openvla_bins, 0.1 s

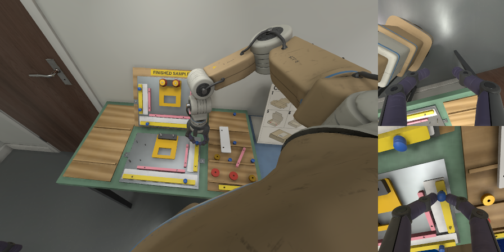R 36 73 667, 0 62 79, 94 27 -21, 12, tips 0 -14 146, 0 15 147. L -408 314 360, -1 62 79, -94 -28 21, 37, tips 0 27 146, 0 -27 146. Base. Head -36 52. Camera 628, 0 -61 -79

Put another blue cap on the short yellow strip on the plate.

128 129 128 128 128 128 0 128 128 128 128 128 128 128 128 128 128 128 128 76 128 128 128 128 128 128 128 128 128 128 128
